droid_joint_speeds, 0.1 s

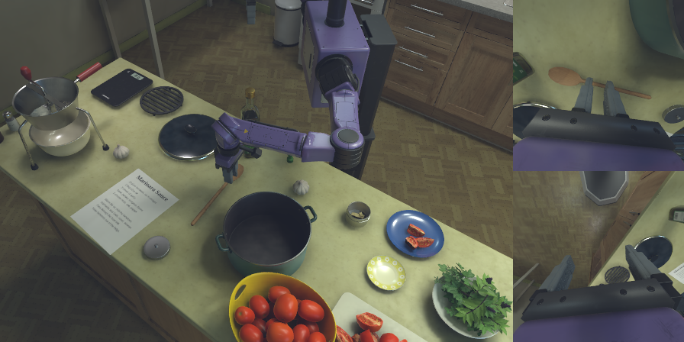R joints 151 43 72 115 0 -119 107, 336 -126 350, 0 0 -100, 0 100 0, 94. L joints 146 88 33 111 -54 -109 28, 425 439 94, 0 0 -100, 48 88 0, 23. Torso joints 795. Base. Camera 394 1321 1116, -4 -66 -75, -100 5 1

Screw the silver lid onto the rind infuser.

[0.03, -0.01, 0.01, 0.02, 0.02, 0.01, 0.03, 0.00, 0.03, 0.08, 0.02, 0.03, -0.01, -0.07, 0.02, 0.75, 0.000, 0.208, -0.002, -0.23]
